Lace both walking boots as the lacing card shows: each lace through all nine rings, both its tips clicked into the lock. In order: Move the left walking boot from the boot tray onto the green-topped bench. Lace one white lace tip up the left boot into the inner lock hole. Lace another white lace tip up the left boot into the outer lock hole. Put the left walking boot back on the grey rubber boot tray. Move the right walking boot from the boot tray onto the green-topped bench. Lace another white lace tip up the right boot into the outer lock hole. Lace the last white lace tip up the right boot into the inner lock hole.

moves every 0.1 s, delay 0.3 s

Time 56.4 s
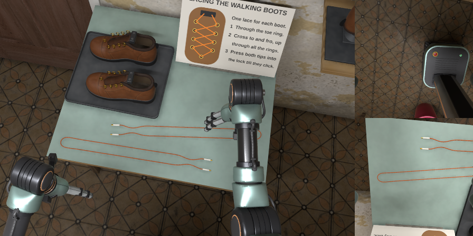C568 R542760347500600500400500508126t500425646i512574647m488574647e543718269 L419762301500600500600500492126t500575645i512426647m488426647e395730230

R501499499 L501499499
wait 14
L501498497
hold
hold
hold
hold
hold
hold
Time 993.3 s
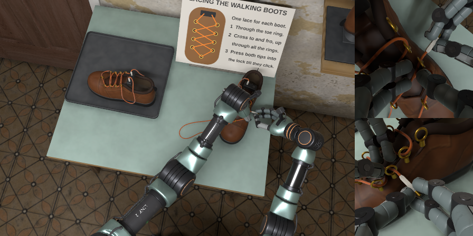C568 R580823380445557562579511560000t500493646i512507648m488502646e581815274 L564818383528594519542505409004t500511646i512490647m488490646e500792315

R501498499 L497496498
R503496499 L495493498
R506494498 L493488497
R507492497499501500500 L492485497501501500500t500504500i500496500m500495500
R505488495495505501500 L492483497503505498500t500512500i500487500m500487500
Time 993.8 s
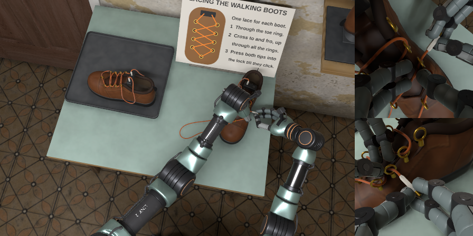C568 R580823380446557562579511560000t500493646i512507648m488502646e581815274 L564818382528594519542505409004t500511646i512490647m488490646e500793315

R500484494490509502500 L494485497506510497500t500515500i500484500m500484500
R494482492485513502500 L497487498510516495500i500488500
R490481491481516503500 L499489499512520493500
R490483492481518503500 L500490501514523491500
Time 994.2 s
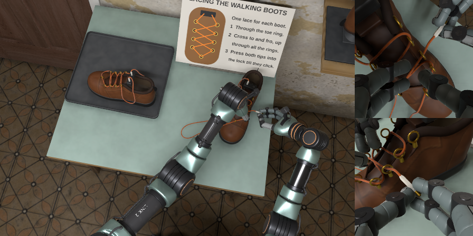C568 R583819379448559561582515556000t500493646i512507648m488502646e582813275 L561811382531593520538507408018t500518646i512483647m488483646e499795315

R491486494483516503500 L501491501515524491500
R494491496488511502500 L502492501515524492500
R496494497493506501500 L504493501513522492500
R498498498496503500500 L506497500510517494500
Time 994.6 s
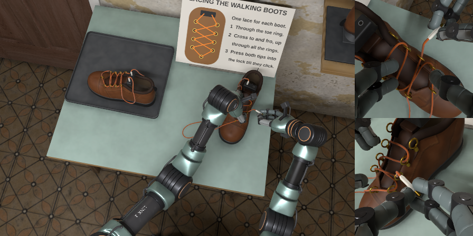C568 R580813376458571556591530530000t500493646i512507648m488502646e578809279 L562807382548584524511522403036t500527646i512474647m488474646e496804314

R499498499 L508501499507512495500
L510505498
L511508498
L511508498
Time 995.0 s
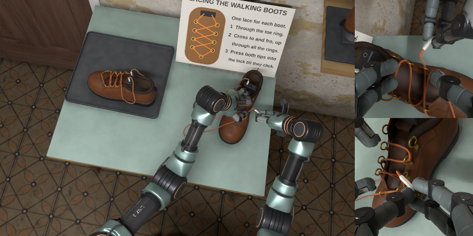C568 R578811375461576552592534519000t500493646i512507648m488502646e577807280 L564805382562575522489536408036t500527646i512474647m488474646e493807314

L509507498501500500500
L505504498
L502501499
hold
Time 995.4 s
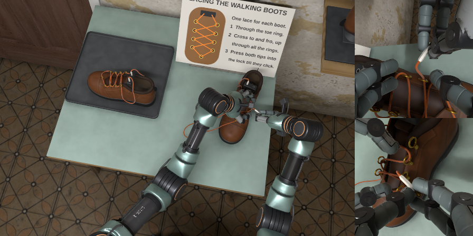C568 R578811375461576552592534519000t500493646i512507648m488502646e576807280 L569808382565573521485539409036t500527646i512474647m488474646e494808313

hold
hold
hold
hold
Lt500491500i500508500m500508500
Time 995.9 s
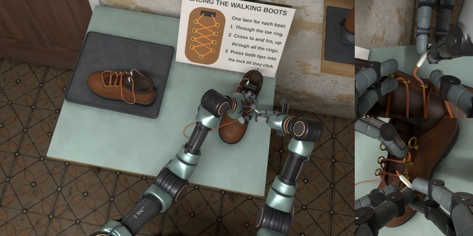C568 R578811375461576552592534519000t500493646i512507648m488502646e576807280 L570809382565573521485540410036t500527646i512474647m488474646e495808312

L500499499t500498500i500501500m500501500
Lt500495498i500504499m500504499
Lt500495500i500505500m500505500
Lt500496500i500505500m500504500
Lt500497501m500504501
Lt500497500i500504500m500504500
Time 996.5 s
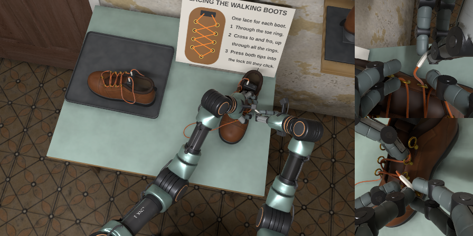C568 R578811375461576552592534519000t500493646i512507648m488502646e577807280 L570809382565573521485540410027t500522645i512478646m488478646e495808312

Li500502500m500501500
Lt500494498i500505499m500504499
Lt500499500i500501500m500501500
Ri500491496 Lt500497499i500503499m500504499
Lt500502501i500499500m500501500
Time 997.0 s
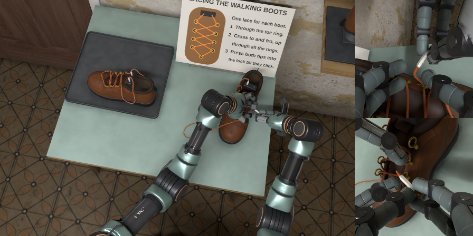C568 R578811375461576552592534519000t500493646i512507648m488502646e577807280 L570809382565573521485540410016t500516645i512484646m488483646e495808312

hold
Li500499501
Lt500496501i500504501m500504501
hold
Lt500495500i500505500m500504500
Lt500494500i500506500m500506500
Lt500494500i500506500m500506500
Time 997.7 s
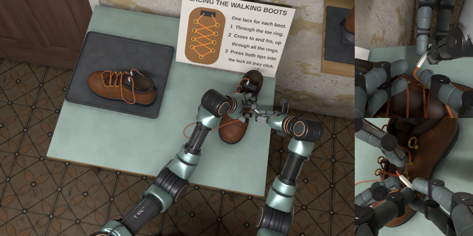C568 R578811375461576552592534519000t500493646i512506648m488502646e576807280 L570809382565573521485540410012t500515646i512486647m488486646e495808312

Lt500494500i500506500m500505500
Rt500504498i500495498m500499499 Lt500494499i500506499m500506499
Rt500501500i500499500m500499500 Lt500494499i500507499m500506500
Rt500499500i500502500m500502500 Lt500496498i500504498m500502499
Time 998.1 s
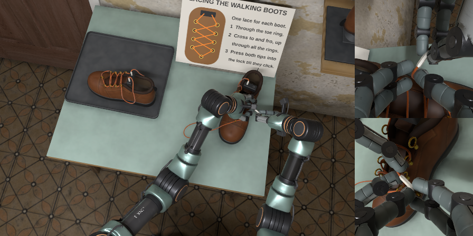C568 R578811375461576552592534519000t500493646i512506648m488502646e576807280 L570809382565573521485540410000t500508646i512492647m488492647e495808312

Rt500497500i500503500m500503500 Lt500492496i500507497m500504498
Rt500496500i500504500m500504500 Lt500489495i500510496m500506497
Rt500494499i500506499m500508500 Lt500490496i500509497m500505498
Ri500504499 Lt500493498i500507498m500503499
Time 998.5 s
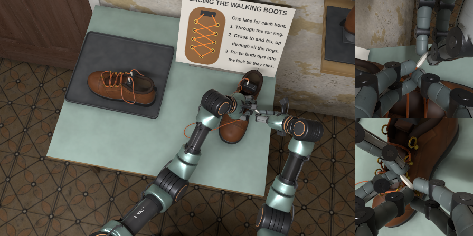C568 R578811375461576552592534519000t500491646i512508648m488503646e576807280 L570809382565573521485540410000t500506647i512494648m488497647e495808312

Rt500498500i500502499m500506501 Lt500495498i500506498
hold
Rt500501500
R501499498
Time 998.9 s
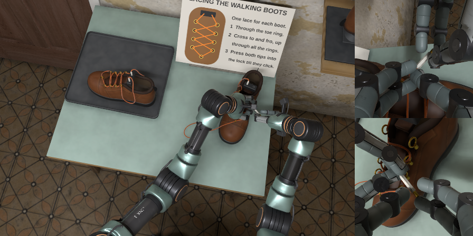C568 R578811375461576552592534519009t500486645i512513647m488510646e576807280 L570809382565573521485540410000t500504646i512495648m488497647e495808312

R502498496i500499500 L500499499499500500500
R505498494 L499497498497499498500
R509497492501499498500 L498494498494497496500
R511497491502497494500 L496490498489495494500
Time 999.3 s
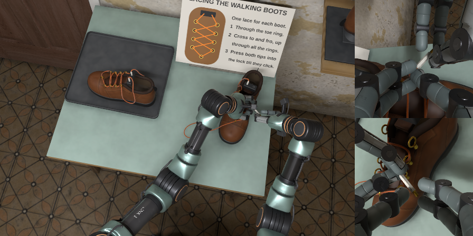C568 R579811374461576552592534519009t500486646i512513647m488512647e577807280 L570809382565573521485539409000t500504646i512495648m488497647e495808312

R509497491502495489500 L495487497485493491500
R507499492502493485500 L494485496482492489500
R506499493503492481500 L494485496480491488500
R506499494503492482500 L495484496480491488500
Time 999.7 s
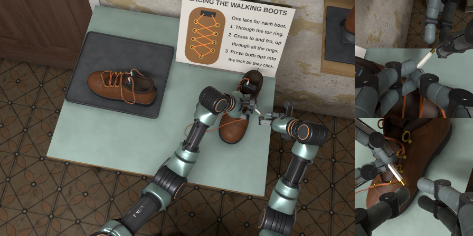C568 R583810371465578552594526523009t500486646i512512647m488512647e578808279 L570806381569571515494526404000t500504646i512495648m488497647e493807315

R505500495503493484500 L495484496480491488500
R503500496502495488500 L495483496481491488500
R502499498501497493500 L494483496481491488500
R501499499501499497500 L495478494484491485500
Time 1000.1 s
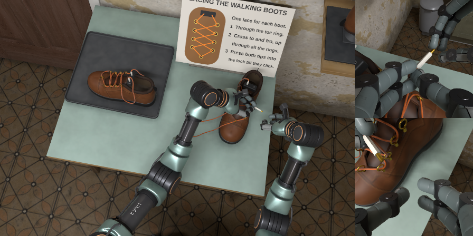C568 R586811369480583551594502534009t500486646i512512647m488512647e575810280 L568800379578562505509497400000t500504646i512495648m488497647e488806319

R500499499 L497469492489491482500
L499460490494491479500
L499451489499490476500
L500447488502489474500
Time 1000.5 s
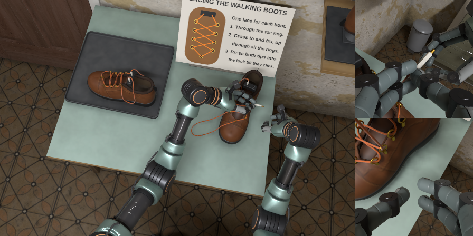C568 R587811368484584552593495536009t500486646i512512647m488512647e573811279 L566790378589546503518471406000t500504646i512495648m488497647e484810319

L501446487503490474500t500494497i500506497
L501446487503491476500t500493497i500507497m500503499
L501446489502492480500t500492497
L501446489501494485500t500493497
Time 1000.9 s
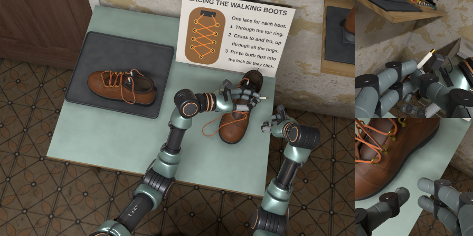C568 R587811368484584552593495536009t500486646i512512647m488512647e573811280 L566772374597518515520464409000t500504646i512495648m488498646e484816315

L500445489500496489500t500495498i500506498m500502499
L500446490500497492500
L500446490500498494500
L499449491499498494500t500494497i500506497
